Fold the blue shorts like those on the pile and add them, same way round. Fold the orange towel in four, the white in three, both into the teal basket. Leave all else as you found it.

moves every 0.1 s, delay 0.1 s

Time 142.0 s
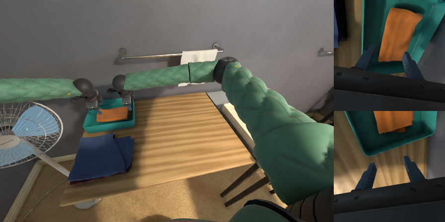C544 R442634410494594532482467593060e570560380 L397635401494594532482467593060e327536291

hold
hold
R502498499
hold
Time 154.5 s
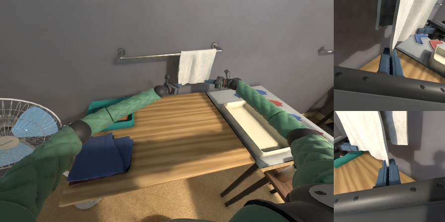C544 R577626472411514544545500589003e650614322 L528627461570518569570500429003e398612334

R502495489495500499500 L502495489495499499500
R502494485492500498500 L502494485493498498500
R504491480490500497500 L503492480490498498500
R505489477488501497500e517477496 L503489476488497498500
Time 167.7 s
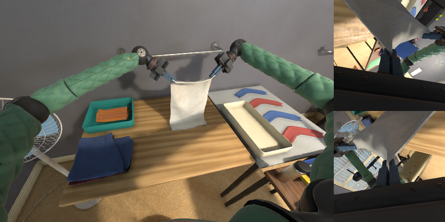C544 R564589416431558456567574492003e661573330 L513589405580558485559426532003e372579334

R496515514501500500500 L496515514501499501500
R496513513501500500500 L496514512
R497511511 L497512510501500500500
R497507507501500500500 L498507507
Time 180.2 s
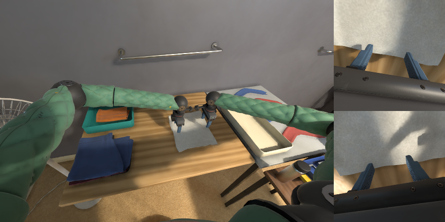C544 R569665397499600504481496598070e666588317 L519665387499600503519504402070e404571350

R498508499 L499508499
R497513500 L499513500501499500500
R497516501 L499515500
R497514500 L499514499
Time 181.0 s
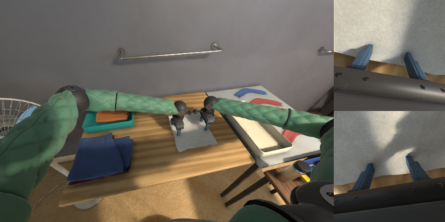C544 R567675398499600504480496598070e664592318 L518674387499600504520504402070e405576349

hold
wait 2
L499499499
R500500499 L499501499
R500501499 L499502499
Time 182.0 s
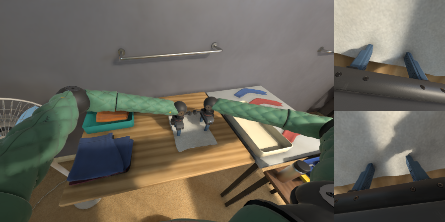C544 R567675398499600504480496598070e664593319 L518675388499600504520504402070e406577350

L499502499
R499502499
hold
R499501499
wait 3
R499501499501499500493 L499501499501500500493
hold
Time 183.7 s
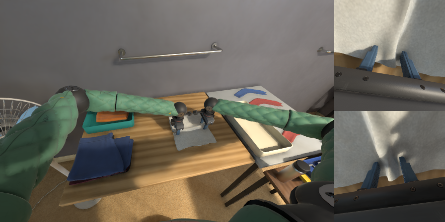C544 R567675399498600508480492598037e665592318 L519675388498600508520508402050e405576350

R500501499501500500493 L499502499
L499502499501500500493
R499501498501500500493
L499501499501500500493
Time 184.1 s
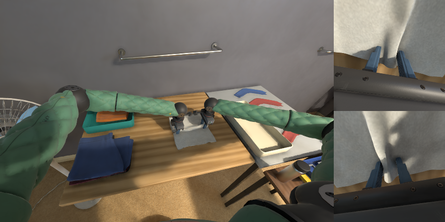C544 R567675399498600509480491597024e665592317 L519675388498600509520509402036e406576350

R500501499500500500493
L499501499500500500493
R500501498500501500493
L499501499500500500493
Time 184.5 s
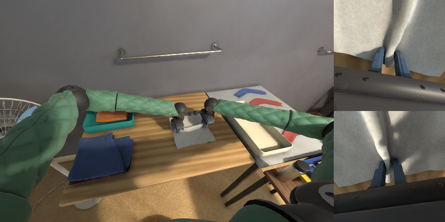C544 R567675399498600509480490598011e665592317 L518675388498600509520509402023e405576350

R500502498500500500496
L499501499500500500493
R500502498499500499497
L500501498500500500495
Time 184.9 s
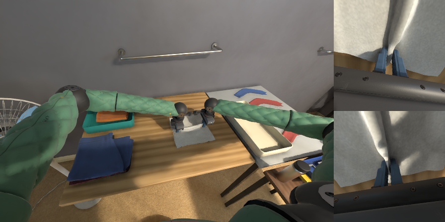C544 R567675399498600509480490597007e665592317 L518675388498600509520509402013e405576350

hold
R500502498500500500500 L499501498500500500496
hold
L499501499500500500497
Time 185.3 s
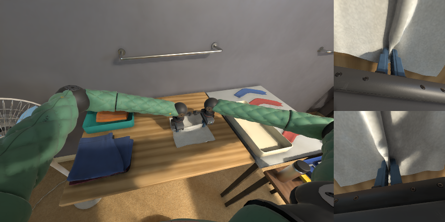C544 R567675399498600509480490597007e665592317 L519675388498600509520509402008e405576350

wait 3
R500499498 L499499498
R500496497 L499495498
R500489497499500500500 L499489499
R500482497 L499482499
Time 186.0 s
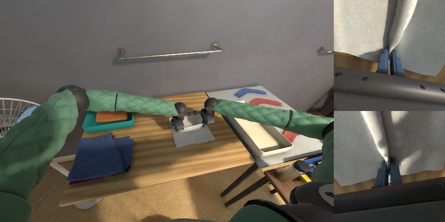C544 R567674398498600509480491598007e665592317 L518674388498600509520509402006e405575350

R500475498 L499475498499501500500
R500470498499500499500 L499471498
R499466498498501499500 L499467498499500500500
R499464499 L499465499498500500500
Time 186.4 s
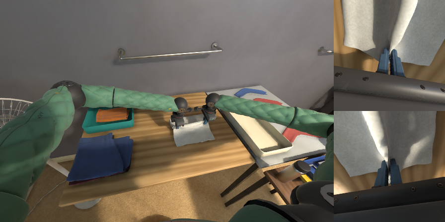C544 R567663397499600507480492598007e667588317 L518663388498600508519508402006e403568350

R499463499499500500500 L498463500
R498464499 L498464499
R497463500499500500500 L497463499
R496463500 L495463500499500500500
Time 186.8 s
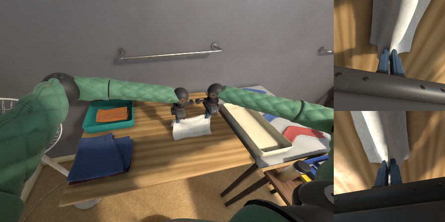C544 R567648397499600506481494598007e668583318 L518648388498600506520507402006e400560350

R493463501 L493464500
R488466501499500499500e491495515 L489466500499500500500e493483498
R481471502 L481472501
R474475503 L473476503
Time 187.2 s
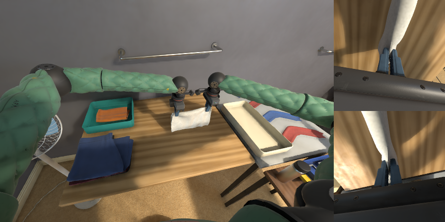C544 R563633399499600505481495598007e665580323 L514633388499600505520506402006e394551349

R469482502 L469482503
R467484503 L467484504
R466487503 L466486503
R466489503 L466489502
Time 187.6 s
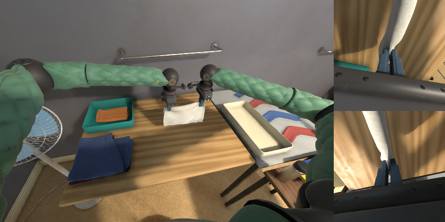C544 R550626400499600505481495598007e656584333 L501626391499600505520505402006e383548344

R465491503 L466491503
R465493503 L465494503
R465496503 L464496503
R464498503501500500500 L464498503e478500487
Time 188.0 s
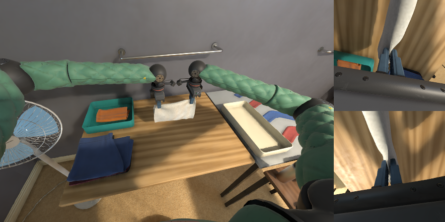C544 R535623402499600505481495598007e644587343 L486623392499600505520505402006e371547337

R463499503502500501500e470507522 L464498503501500500500e478499487
R463498503 L464498503502500501500
R464497502501500500500 L464498502
R464499502502500500500 L463499502501500500500
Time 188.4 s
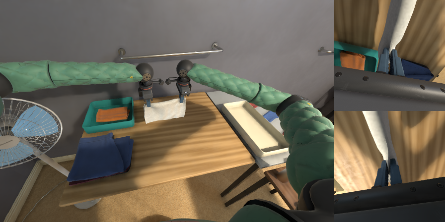C544 R520622404499600506481494598007e632589352 L470622394498600507520507402006e360545330

R465499503 L464499503502500500500
R465498502 L465499503
R464498502502499501500 L465499502502500501500
R464498503 L464499502e483502485
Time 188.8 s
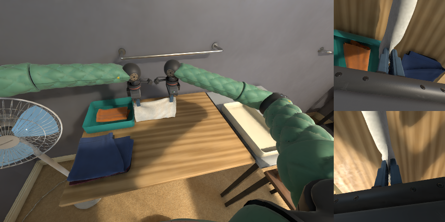C544 R504622406499600508481492598007e620592359 L455622396498600509520509402006e351545322

R463498502502500500500 L463498502e484500485
R464498502502500500500 L463498503502500500500
R464499502 L464499503
R465498502502500501500 L465498503502500501500
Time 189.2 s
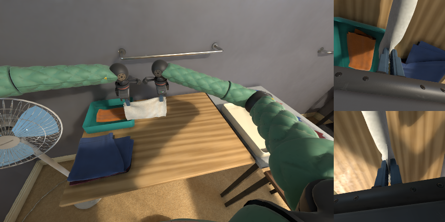C544 R489623408498599510480490597007e605593365 L439623398498599511520511403006e342545313

R468499502 L467498502
R471499502502500500500 L471498501501500501500
R477498501 L477498501
R482498501501500501500 L482498501501500501500
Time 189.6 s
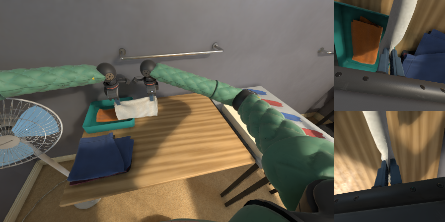C544 R475623409498599512480488597007e594593369 L426622399497599512520513403006e336546306

R489498501501500501500 L489498500
R494498500 L494498500501500500500
R498499499 Le502502503
R500499499
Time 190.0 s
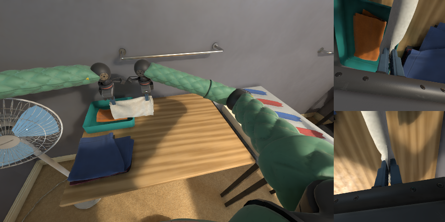C544 R470623410498599513480487597007e591593370 L421622400497599513520514403006e334546304

hold
hold
hold
hold
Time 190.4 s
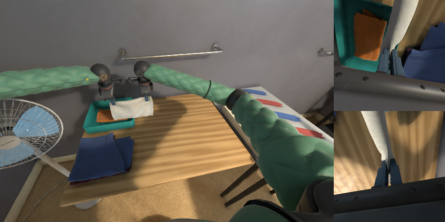C544 R470624410498599513480487597007e591594370 L421623400497599513520514403006e334546304

R502498499 L502498499
R503498499 L503498499
hold
R502499499
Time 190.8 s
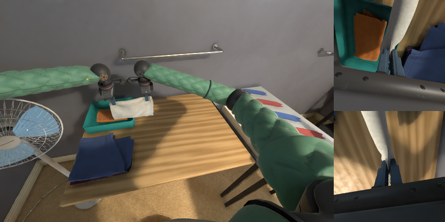C544 R470623410498599513480487597007e591594369 L421623400497599513520514403006e335546304

hold
hold
hold
hold
L502498499e506494507
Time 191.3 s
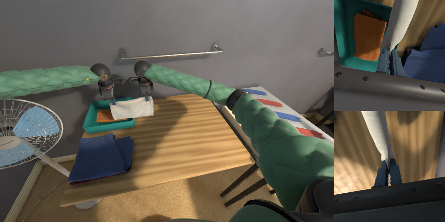C544 R470624410498599513480487597007e591594369 L421623400497599513520514403006e334546304

Le508481508
Le510476509
Re497498502 Le510475509
Le511477509
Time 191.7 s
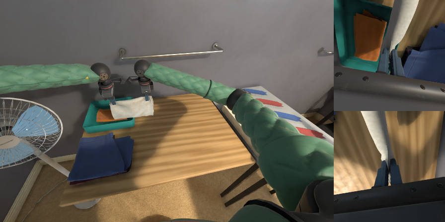C544 R470623410498599513480487597007e591593370 L421622400497599513520514403006e337534305

Le512477509
Le514475510
Le515475510
Le514478509
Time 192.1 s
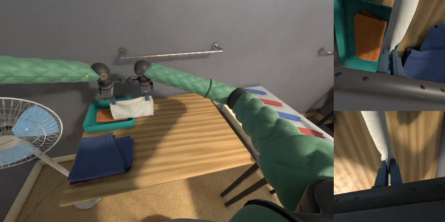C544 R470623410498599513480487597007e591593370 L421622400497599514520514403006e341522307

hold
hold
R500498499501500500500
hold
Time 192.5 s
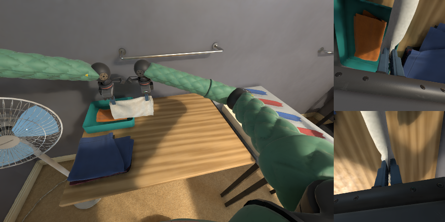C544 R470623410498599513480487597007e591593370 L421622400497599514520514403006e342518307

hold
R499498499 L499499499
R496498500 L495498499501501500500
R491499501502500501500 L490498500502501501500
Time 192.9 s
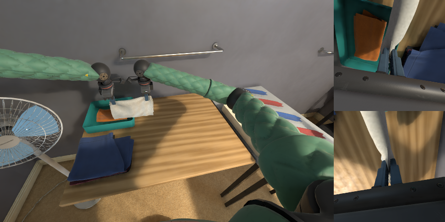C544 R469622410498599513480487597007e590592370 L421622400497599514520514403006e341519306

R485499501503500501500 L485498501502500501500
R479498501503500501500 L479499502503500501500
R475498503503500501500 L475499503503500501500e493504493
R474498505504500501500 L474499505503500501500
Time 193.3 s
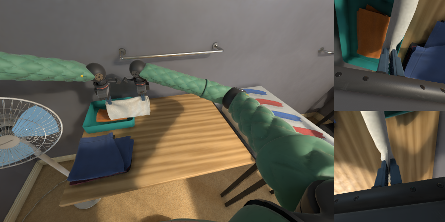C544 R462623411497599516481483597007e582593372 L412622401497598517519517403006e337519302

R473499506504500501500 L473498507504500501500
R474499507504500501500 L473499507504500501500
R474499508505500501500 L473499508504500501500
R475499510505500501500 L474499510505500501500
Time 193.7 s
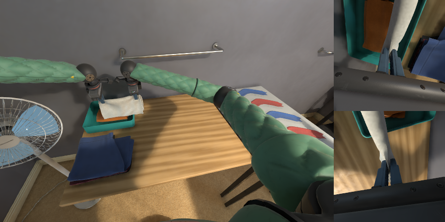C544 R450623414496598522481478596007e572592374 L400623404496597522519522404006e333521296

R476499512505500501500 L476499512505500501500e498507500
R476499514505500502500 L475499514504500501500e500505502
R476499515505500502500 L477499515505500502500
R478500517505500501500 L478500516505500502500
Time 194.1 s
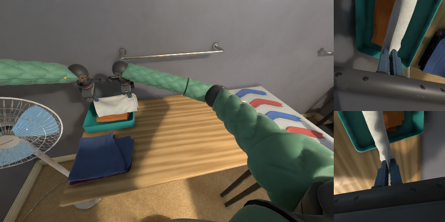C544 R439623420494596528481472594006e562590374 L389623411495596528518529406005e331522293

R479500518506500501500 L479501518505500501500
R481501520507500502500 L480502521506500501500
R483502522508500502500 L483502522508500502500
R485504523508500502500 L486503523508500502500
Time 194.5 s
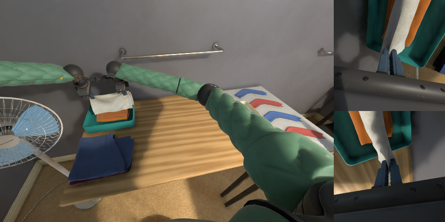C544 R429625429493593536482464591006e553589375 L380625420493593536518536409005e331526294

R487507523508500502500e481499498 L487506523508500502500e508512516
R489509524508500502500 L489509524508500502500e509513517
R491510524509500503500 L491510524508500502500e510516519
R494513522508500502500 L494513522507500501500e511517520
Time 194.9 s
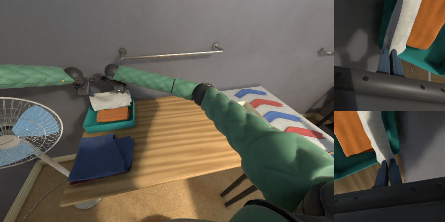C544 R423629440491589546483454587006e548589374 L374629431491588546517547413005e333530298

R496514520506500501500 L497514519506500501500e511519520
R498514515504500501500 L498514515504500501500e511519519
R499513510504500501500 L498513510503500501500e510517517
R500508506 L500507506503500501500
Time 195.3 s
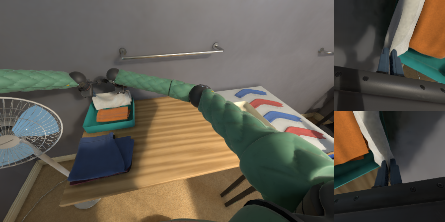C544 R421636448490585552483447583006e545591373 L372636439490585552516553417005e335534302

R501503503 L501503502
R501500500501500501500 L501500500
R501499499
hold
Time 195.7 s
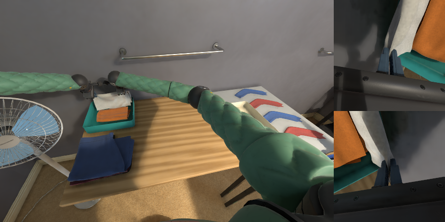C544 R421638450489584553484446582006e545592373 L371638440489584554516555418005e336535303

hold
hold
hold
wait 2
R502500498 L502500497
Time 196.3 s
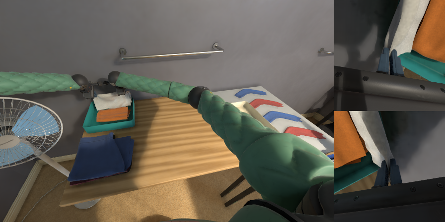C544 R421638450489584553484446582006e545592373 L371638440489584553516555418005e336536303

R502502496 L502502496e501517504
R502506493 L502505493e498523501
R502508490501499500500 L501509489e498520500
R502510489 L502510488500499499500
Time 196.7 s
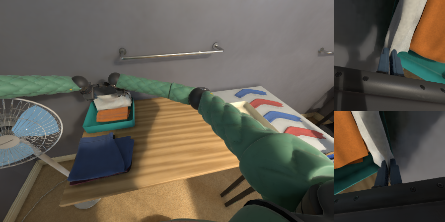C544 R421641447489584553483445582006e546594372 L372641437489584553516554418005e333540301

R503510488499500500500 L504510487
R503510487 L504509487499500500500
R503510486499500500500 L503510486498500500500
R503509486498500500500 L503510486498500500500
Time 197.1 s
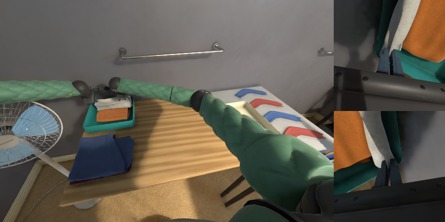C544 R422646442489585552483447583006e548597371 L373646432490585552517553417005e332543299

R503508486498500500500 L503509486498500500500
R504509486498500499500 L504509485497500499500
R505510486497500499500 L504509485497500499500
R504510485497500500500 L504510485497500499500
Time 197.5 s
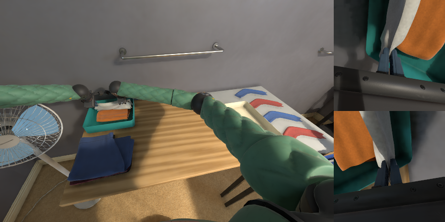C544 R423651436490587548483451585006e550601370 L374651426491587548518549415005e330544297

R504509485497500500500 L505510485496500499500e505505508
R504509486497500499500 L504509486496500500500
R504510486496500499500 L504508486496500500500
R504510485496500499500 L504509485496500499500
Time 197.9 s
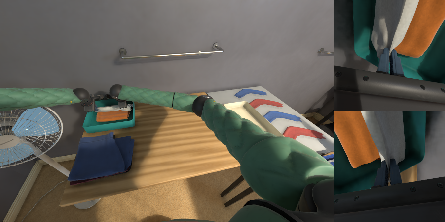C544 R424656430491589544482455588006e551604369 L375656420491590543518544412005e330545296

R504509485496500499500e495505497 L504509485496500499500
R504509486496500499500 L504510485496500499500
R504509487496500499500 L504509485496500499500
R504510486496500499500 L504509485496500500500
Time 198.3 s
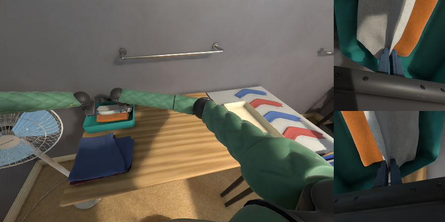C544 R426661424492592539482460590006e552606368 L376661414493592538519539410005e329546295

R503508486496500500500 L504508487497500500500
R503506490497500500500 L503506490498500499500
R502503493 L502504493498500499500
hold
